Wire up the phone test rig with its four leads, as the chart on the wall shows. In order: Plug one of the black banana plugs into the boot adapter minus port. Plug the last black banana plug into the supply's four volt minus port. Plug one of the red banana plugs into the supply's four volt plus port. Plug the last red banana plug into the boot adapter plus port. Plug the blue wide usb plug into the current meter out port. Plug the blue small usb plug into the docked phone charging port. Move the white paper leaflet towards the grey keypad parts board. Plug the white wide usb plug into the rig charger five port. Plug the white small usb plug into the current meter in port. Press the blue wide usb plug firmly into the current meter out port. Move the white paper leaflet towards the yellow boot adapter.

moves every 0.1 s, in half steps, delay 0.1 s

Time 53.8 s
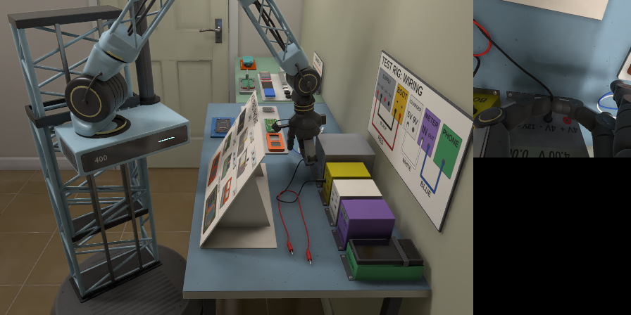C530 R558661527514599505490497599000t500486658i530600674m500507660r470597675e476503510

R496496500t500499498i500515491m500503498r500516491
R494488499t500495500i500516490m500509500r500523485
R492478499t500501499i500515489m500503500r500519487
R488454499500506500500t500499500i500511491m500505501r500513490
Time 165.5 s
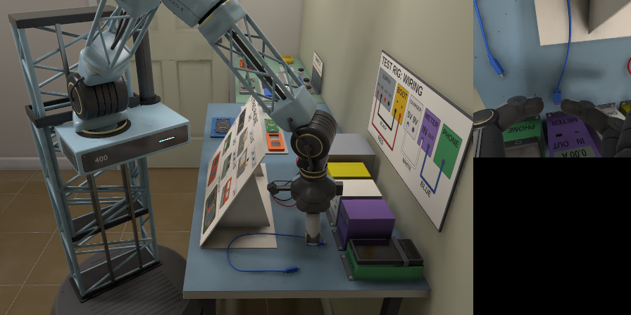C530 R548661439511599509512490599024t500475658i530624657m500523660r470624657e460512458

R509498507496494498500
hold
hold
hold
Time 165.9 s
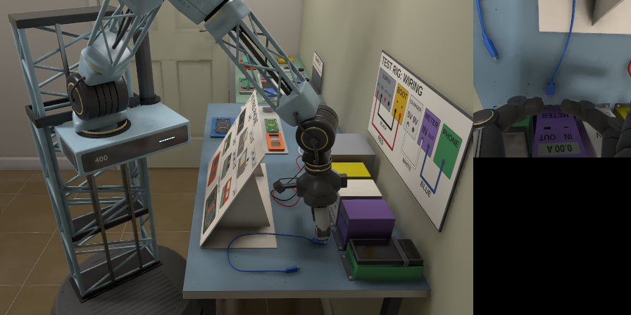C530 R551660441513599506504494600024t500475658i530624657m500523660r470624657e461512460

R496518500500504498500
R492536501500508498500
R492546501500508498500
R496538502500504498500
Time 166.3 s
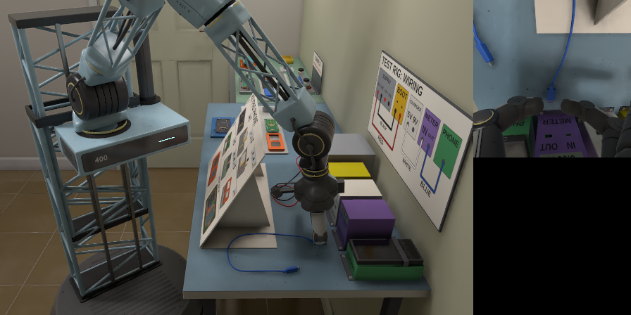C530 R550664441513599506507493600024t500475658i530624657m500523660r470624657e462513459

R498532500500502498500e515512496
R498528500
R500516500
R498506500
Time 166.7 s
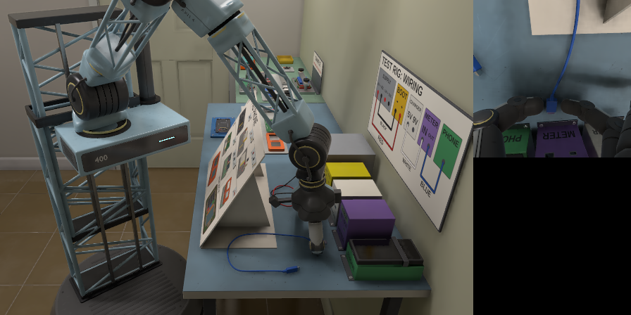C530 R549671441514599506509493599024t500475658i530624657m500523660r470624657e465516458

hold
Rt500503500m500498500
Rt500507500m500495500
Rt500506500
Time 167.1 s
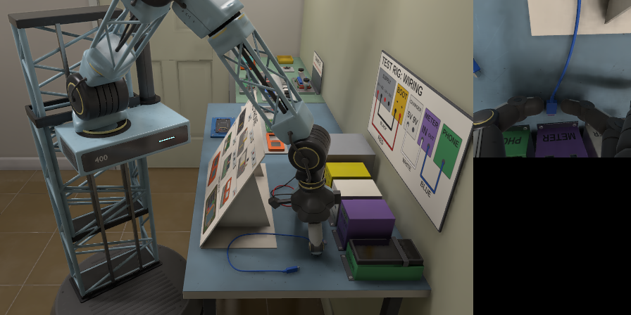C530 R549672441515599506509493599023t500476658i530624657m500522660r470624657e465516458

Rm500495500
Rt500503500m500495500
Rt500498500m500499500
Rt500500499i500499501m500497498r500499502
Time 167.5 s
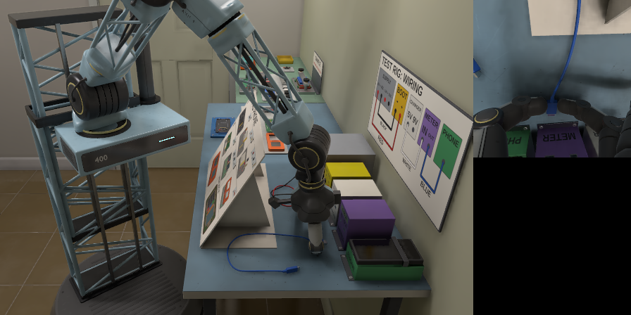C530 R549671441515599506509493599013t500481658i530624657m500517661r470624657e465516458

Rt500502497i500495504m500494496r500495504
Rt500504497i500493506m500492496r500493506
Ri500493506m500494497r500492506
Rt500505498i500492506m500493497r500492506
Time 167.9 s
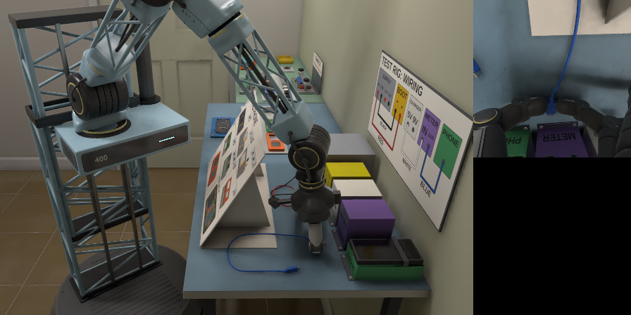C530 R549671441515599506509493599011t500481657i530619662m500516659r470619661e465516458

Ri500492506r500492506
Ri500492506r500492505
Ri500492505r500492505
Ri500493504r500492505
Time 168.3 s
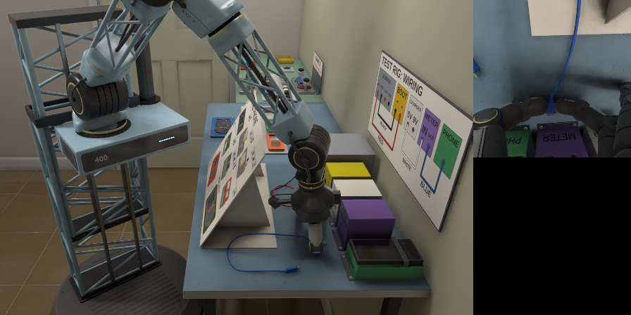C530 R549671441515599506509493599011t500481657i530611668m500516659r470610668e465516458

Rt500503499i500497502m500496499r500492504
R500494498t500502499i500498501r500496502
R502484500i500499500r500503499
R504474498500498498500i500503498r500508496
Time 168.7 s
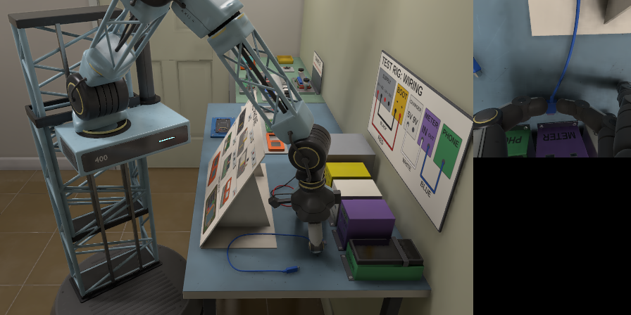C530 R549671441515599506509493599011t500481657i530608670m500516660r470602672e465516458

R508470497500494498500t500503499i500504497r500508496
R513468494498488496500
R519468490499482492500i500502498r500503498
R522468489501478490500
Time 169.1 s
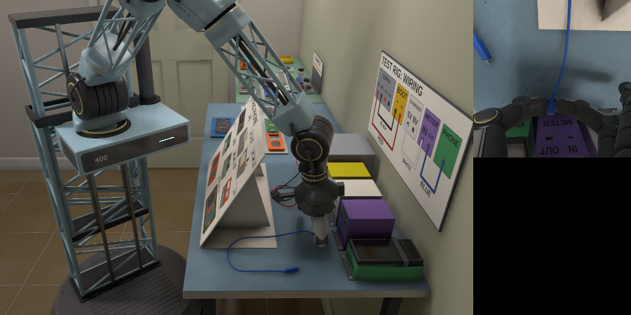C530 R552665440516598506503493600011t500481657i530611668m500516660r470611668e462514458

R522472487501478492500
R519480492501482494500i500502499m500495498r500502499
R512488497t500503499i500501500m500494497r500501499
R502496498500498498500i500498501r500498501
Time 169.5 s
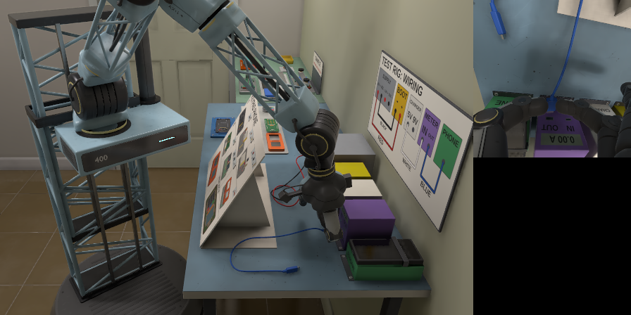C530 R556660439520597509489493599010t500482657i530613666m500515660r470613666e458514454

Rt500504499i500496503m500493497r500498501
Rt500505498i500495503m500492496r500496503
Rt500506497i500495503m500491496r500495503
R500500500502500496500i500495503r500494503
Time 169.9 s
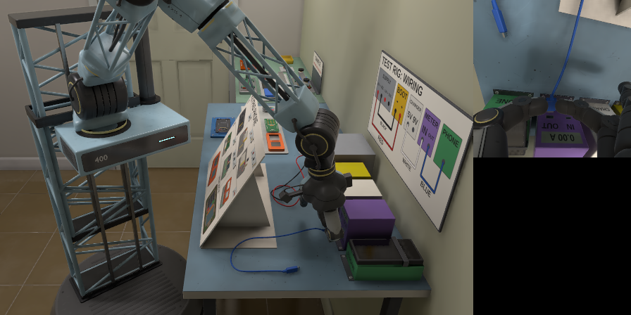C530 R556659438521597509489493599010t500482658i530609669m500515660r470610668e458514453

R500500500505500495500t500507496i500495503m500490495r500496502
R500500498507502495500i500495503m500489494r500496502
R502500498507502495500t500508496i500495503m500488494r500495503
R504500500507500493500i500495503m500487493r500494503
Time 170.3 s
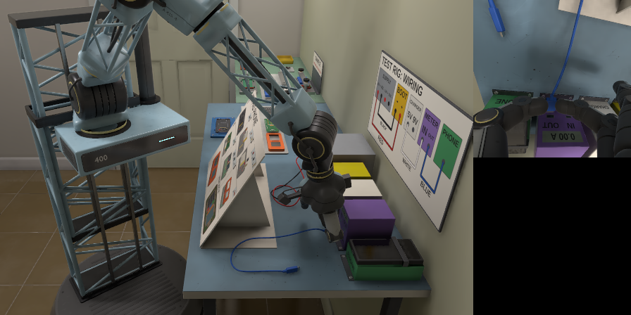C530 R556659438524596512489490599010t500482658i530603672m500515660r470604671e456515451

R502500500509500493500t500509495i500495502r500494503
R502500500509500493500
R504500500507500495500i500496502m500486493r500496502
R502500500504500497500
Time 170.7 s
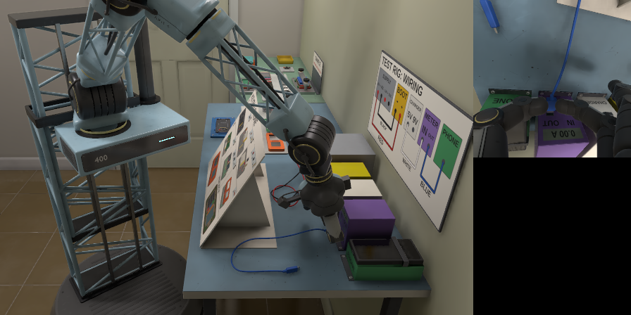C530 R557659438528594517489486598009t500482658i530598675m500515660r470598675e453517446

R500500500
hold
hold
hold
R504500500
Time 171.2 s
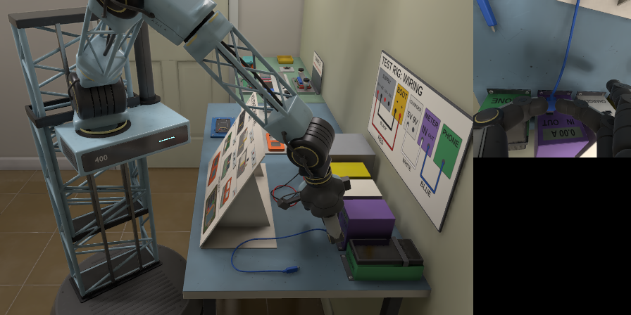C530 R557659439529594518489484598009t500482658i530596676m500515661r470596676e451518444

R506498501
R508500501500498500500
hold
R504502500
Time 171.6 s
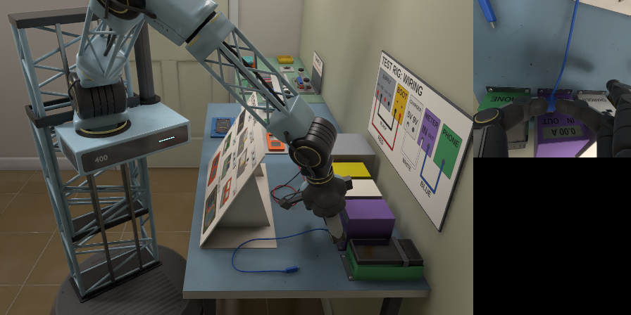C530 R558659439529594519488484598009t500482658i530596676m500515661r470596676e452519444

R504502500
R504500500
R506500499
R506500499500498498500
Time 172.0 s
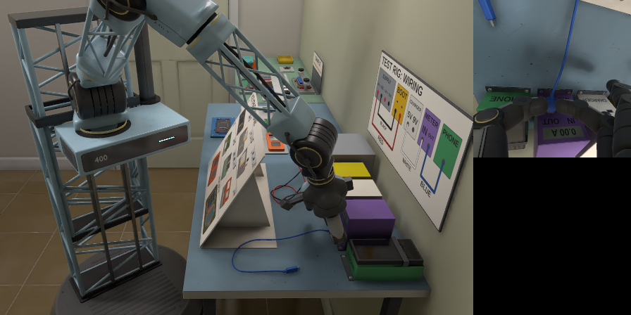C530 R559660439529594519488484598009t500482658i530596676m500514661r470596676e452519444

hold
R502500498500496500500
hold
hold
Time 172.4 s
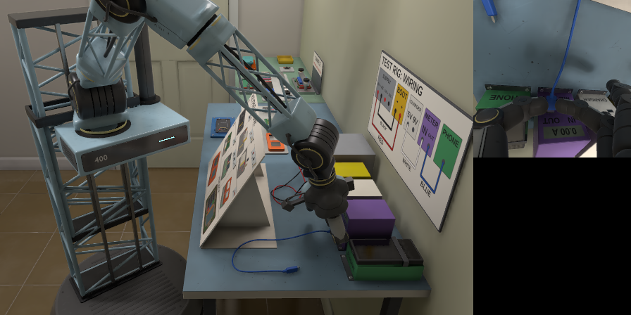C530 R559660438529594519486484598009t500482658i530596676m500515661r470596676e452520443

R502498500
hold
hold
R502500500498500498500
hold
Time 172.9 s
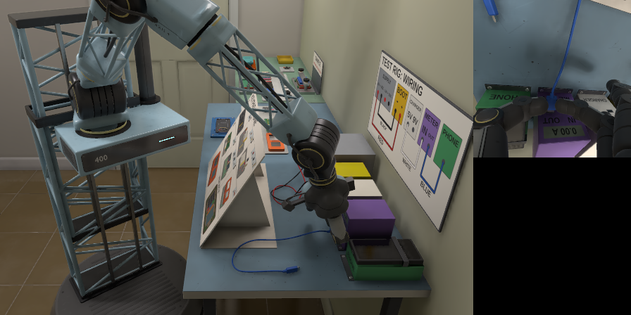C530 R559660438529594519486484598009t500482658i530596676m500515661r470596676e453520443

R502498500496500500500
hold
R502498500498500502500
R500500500498500502500
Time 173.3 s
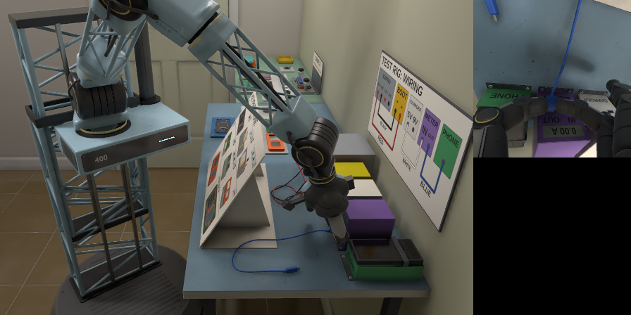C530 R560660439529594518485486598009t500482658i530596676m500515661r470596676e453519444

hold
R500500500498500500500
R500500498498500500500
R500500500496500502500
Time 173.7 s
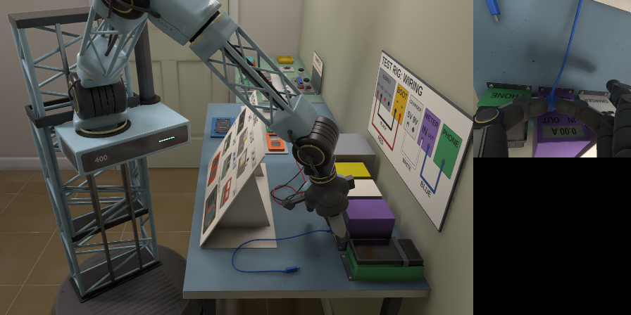C530 R560660438529594516485487598009t500482658i530596676m500515661r470596676e454519445

R500500500
hold
R500500500498500500500
hold
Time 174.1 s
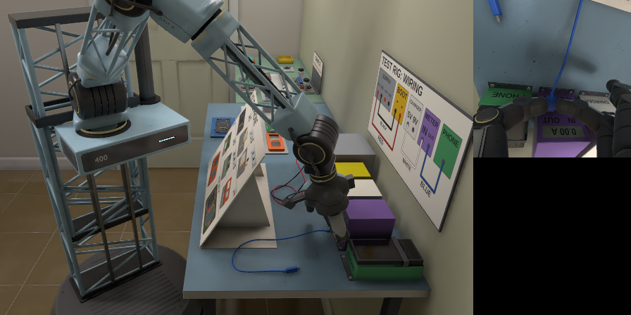C530 R559660438528595515485489598009t500482658i530596676m500515661r470596676e454518446

R500500500498500502500
R500500498498500502500
hold
R500500500498500500500
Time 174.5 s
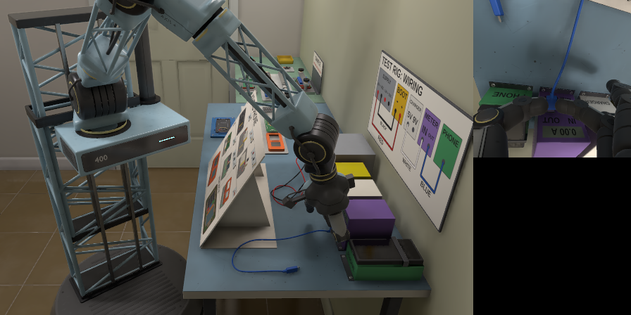C530 R559660438528595513485491598009t500482658i530596676m500515661r470596676e455517448

hold
R500500500498500502500
R500500500498500502500
hold
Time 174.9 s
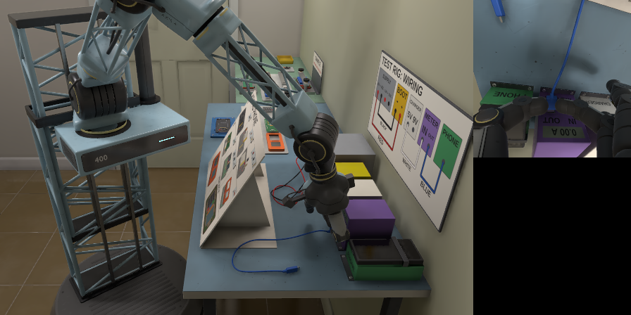C530 R559660438527595512485492599009t500482658i530596676m500515661r470596676e455517448

R502500500
R502502500498498500500
hold
R504500498500498500500
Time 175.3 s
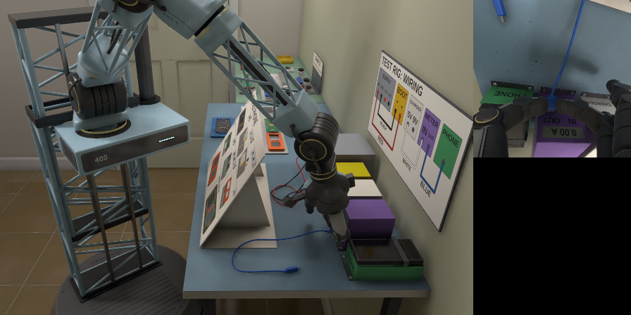C530 R560660438527596511485493599009t500482658i530596676m500515661r470596676e456517449

hold
hold
R502500500500498500500
R504500500498498500500
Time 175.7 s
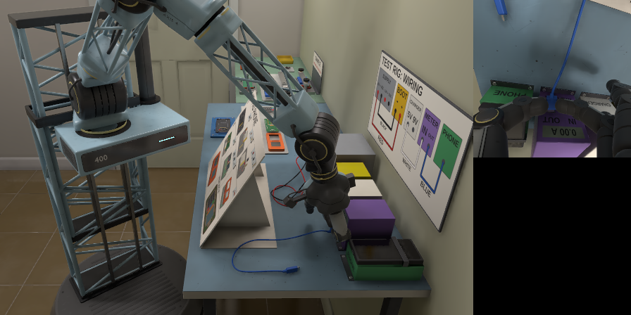C530 R560660438527596512484492598009t500482658i530596676m500515661r470596676e456517449

R504500500498498500500
R506500501498498500500
R504500500500496500500
R504500500
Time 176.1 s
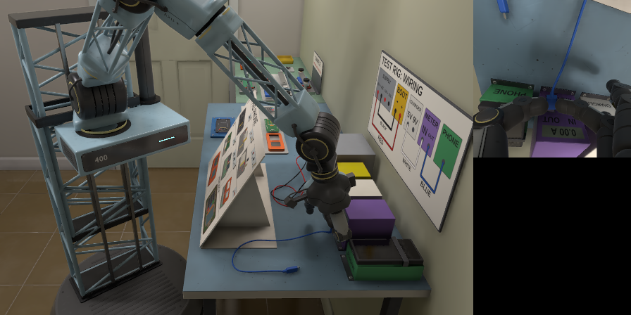C530 R560660438527596511482493598009t500482658i530596676m500515661r470596676e456517449

R504500500498498500500
R504500502
R504500502498498500500
R504500502498496500500
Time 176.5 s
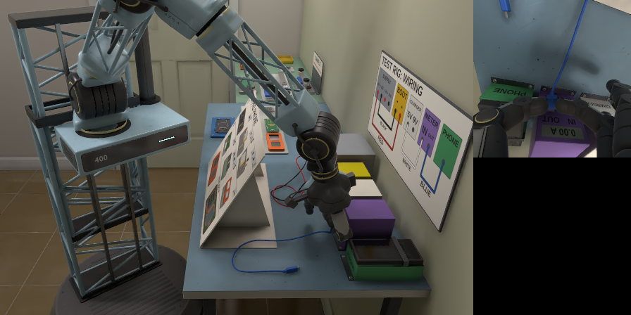C530 R560660438526596511481494598009t500482658i530596676m500515661r470596676e457517449

hold
hold
R504500502500502500500
hold
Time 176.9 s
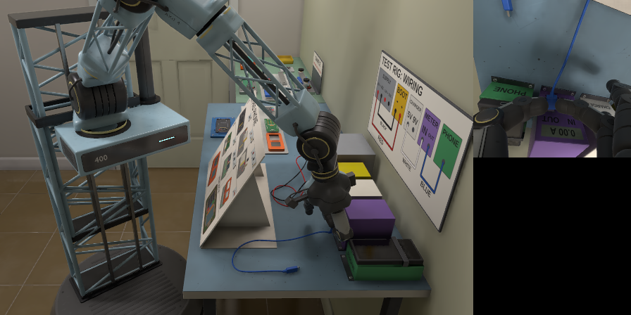C530 R560660438526596510479495598009t500482658i530596676m500515661r470596676e457517449

R504500502500502502500
R504500502500502502500
R504500502500504502500
hold
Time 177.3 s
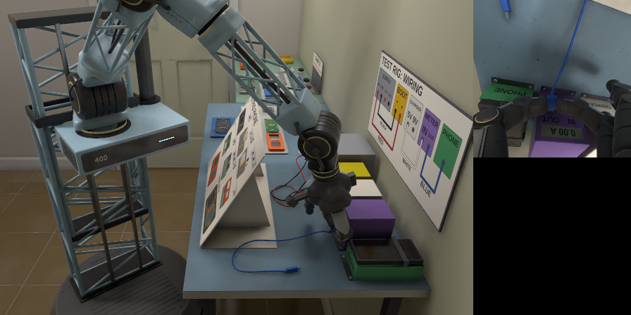C530 R560660438525596510481495598009t500482658i530596676m500515661r470596676e457516450

R504500502500502502500
hold
R505500505500498502500
R505500507
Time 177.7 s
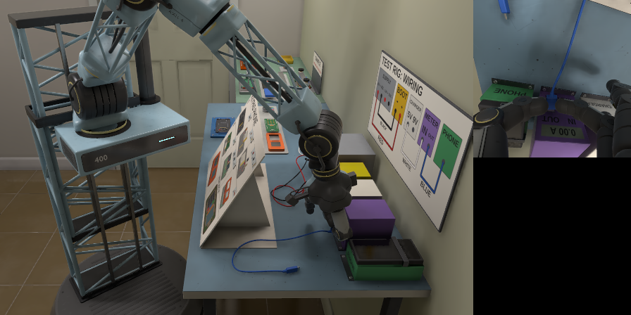C530 R560659438525596509483495598009t500482658i530596676m500515661r470596676e458516451

R505502507500496500500
R501502506500496500500
hold
R502500504
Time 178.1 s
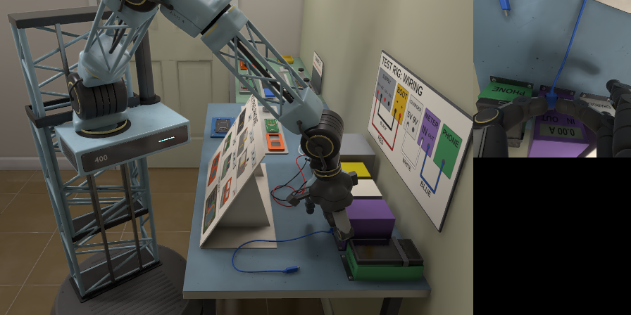C530 R561660439524597510481495598009t500482658i530596676m500514661r470596676e459517451

hold
hold
R490502501
R476504499502502502500
R466516496505508507500
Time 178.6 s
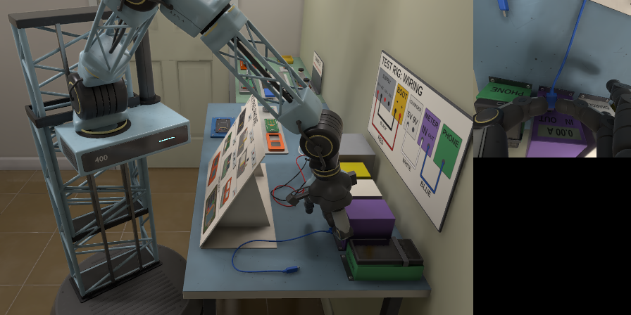C530 R560660439524597510480495598009t500482658i530596676m500514661r470596676e458516451

R468528496509514511500
R474538499510516515500e519518494
R480538500508514513500e523520497
R486532500505508509500
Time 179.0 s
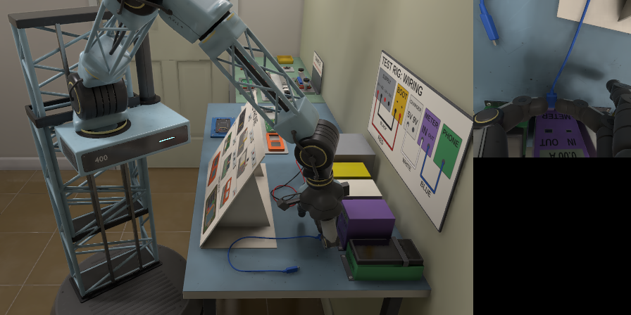C530 R553666439517598513490488599009t500482658i530596676m500514661r470596676e459518450

R492528499502504504500t500507496i500499500m500490495
R496516500t500503499m500496499
Rt500499500i500501500m500501500
Ri500501500
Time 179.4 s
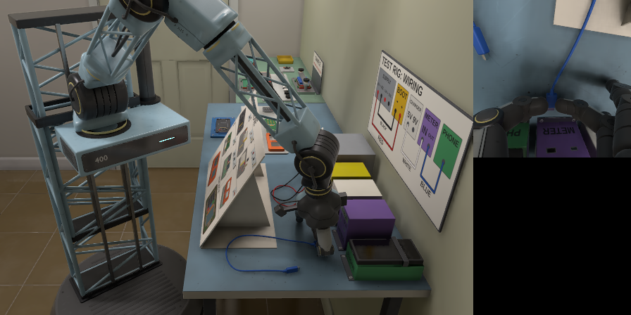C530 R552670439515598514493486599009t500482658i530595676m500515661r470596676e462521449

Rt500498500m500501499
Rt500498500i500501499m500502500r500502499
Rt500495500i500515492m500505500r500514492
Ri500520488m500506500r500520488
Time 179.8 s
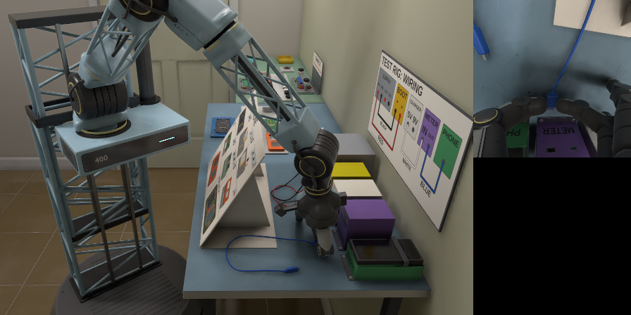C530 R552670439515598514493487599012t500480658i530597676m500516661r470597675e462521449

Rt500497500i500522486r500520488
Ri500515489r500516489
Ri500510492r500510492
Rr500506495
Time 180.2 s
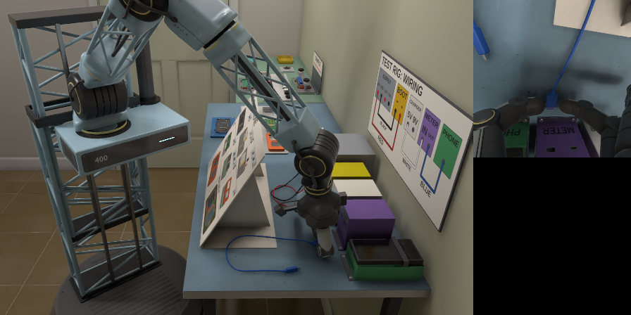C530 R552670439515598514493487599021t500477658i530621660m500521661r470620661e462521449

Ri500502498
R500500500i500502498r500502498
hold
R496500500498500502500i500503497
R492502499494500503500
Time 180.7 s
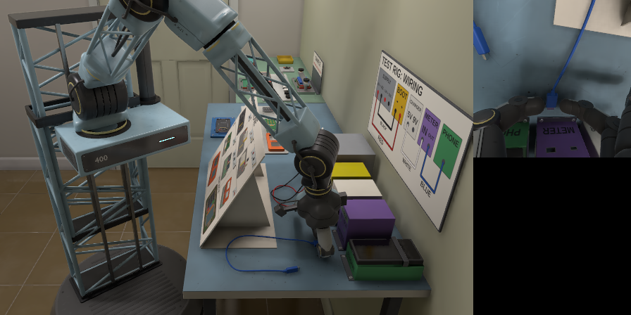C530 R552670439515598514493487599021t500477658i530622659m500521661r470624657e462521449

R490504501490500503500
R488508501489500505500
hold
hold
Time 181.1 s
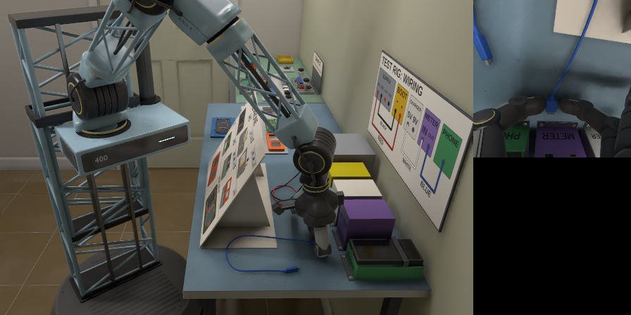C530 R550671439512599508493493599021t500477658i530622659m500521661r470624657e464519453

hold
Rt500502500i500503498m500498500
Rt500505500m500494500
hold
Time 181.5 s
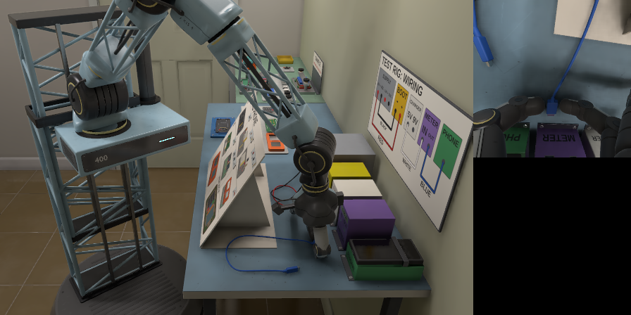C530 R550672439512599508493493600021t500477658i530623659m500521661r470624657e464519454

Rt500504500m500494499
Rt500499500m500499499
Rt500501498i500498502m500494497r500498502
Rt500505496i500493506m500490494r500495505
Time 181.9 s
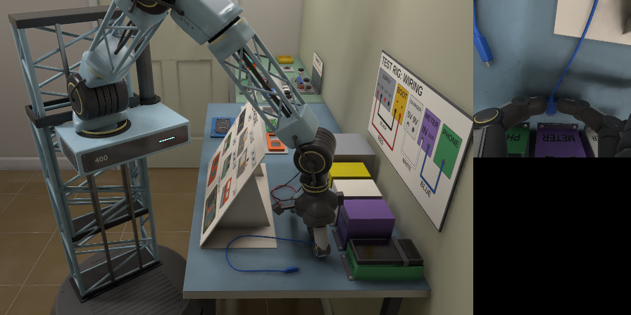C530 R550671439512599508493493600013t500480658i530624657m500517661r470624657e464519454

Rt500508496m500487493r500493506
Rt500507496i500492506r500492506
Rt500508496i500492506m500488494r500492506
Ri500492506r500492506
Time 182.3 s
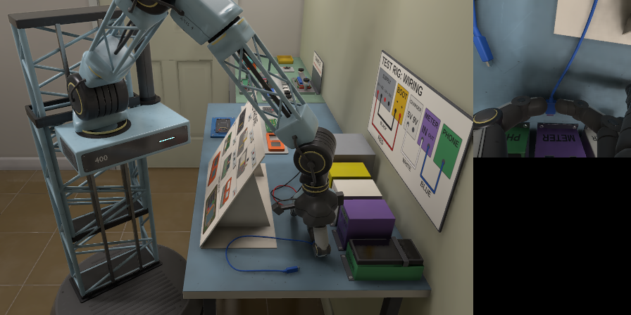C530 R550672439512599508493493600010t500481657i530617663m500514659r470616664e464519454

Ri500492505r500492505
Rt500508496i500492505r500492505
Ri500492505r500492505
Ri500492505r500492505
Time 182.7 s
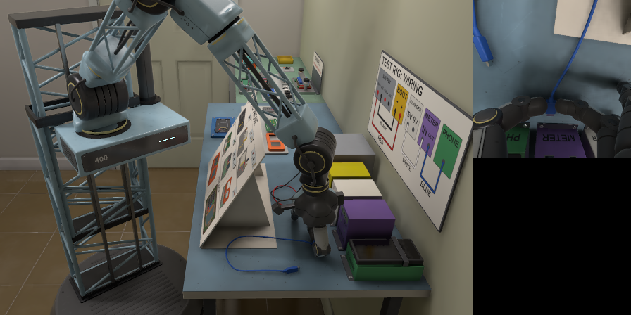C530 R550671439512599508493493599010t500481657i530608669m500514659r470607670e464519454

Ri500492505r500492505
hold
hold
R500490500
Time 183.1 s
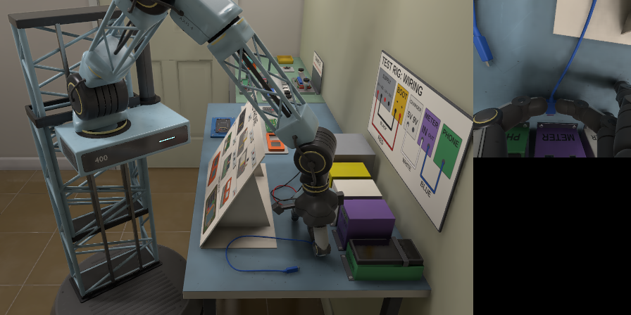C530 R550671439512599509493492599010t500481657i530606671m500514659r470599675e464519454

R500480500
R504472500498500496500
R508472501499500494500i500497501
R512474499501498490500
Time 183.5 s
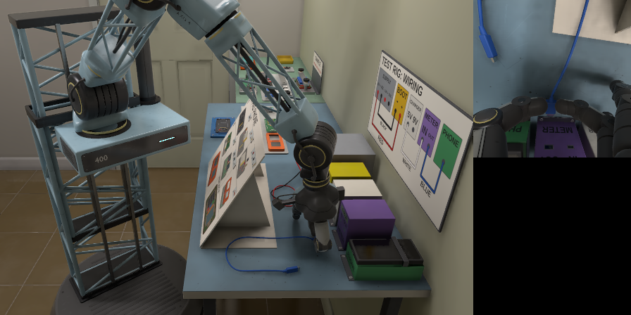C530 R550667439513599508493493600010t500481657i530600674m500514659r470598675e463517455

R516476498501498488500
R517478496502498486500i500497501m500488494
R518478498504500486500
R516478500504500486500
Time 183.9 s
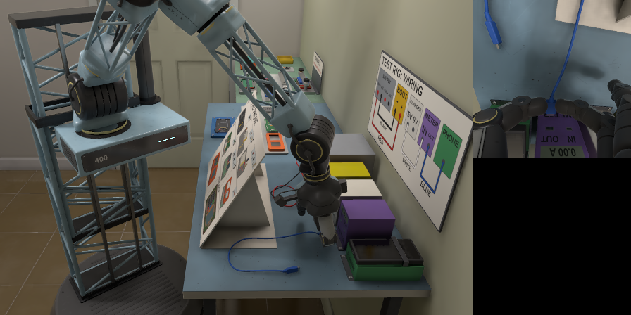C530 R554663439521597509491493599010t500481657i530597675m500514659r470598675e459515453

R514480498502498486500
R508486499
hold
hold
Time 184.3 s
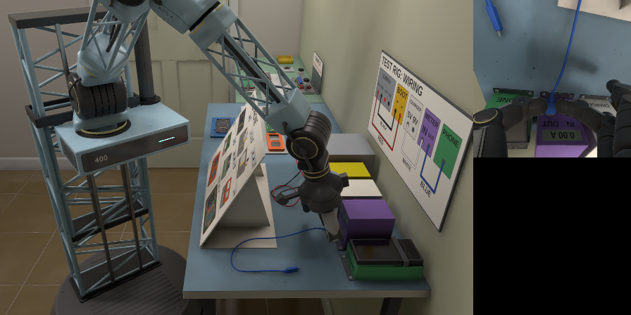C530 R556659438528596510490492599010t500481657i530596676m500514659r470598675e454514451

hold
hold
R502502502
R504504502498500502500
R504506502496500503500
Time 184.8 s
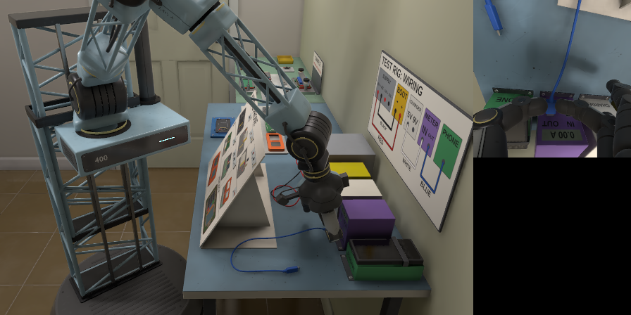C530 R556659439528595510490492599010t500481657i530596676m500514659r470598675e454514451

R504504500494500503500
R502504500494498503500
R502504500496498503500
R502502502498500504500
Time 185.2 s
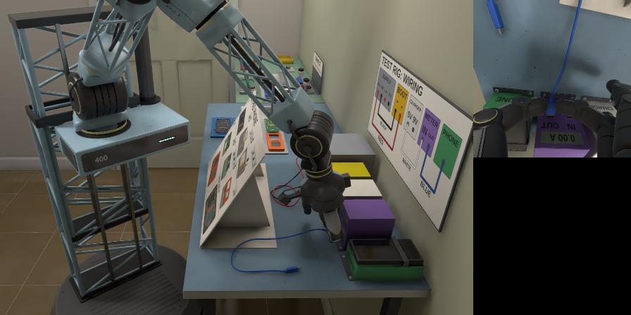C530 R557660439526596507490496599010t500481657i530596676m500514659r470598675e457514454

hold
hold
hold
hold
R502500500500500498500
